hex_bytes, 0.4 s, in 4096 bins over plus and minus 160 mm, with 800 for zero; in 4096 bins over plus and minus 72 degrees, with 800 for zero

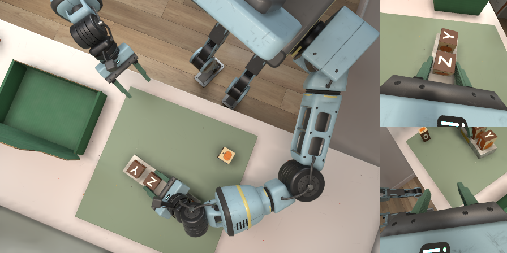R -163 879 221, 48 71 -52, -73 0 -68, 66. L -119 950 -74, -63 64 44, 58 0 82, 50. Base. Camera 1839, 0 99 11, 100 0 0

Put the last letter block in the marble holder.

80080080080080080066B8318017828008008008BE800800800
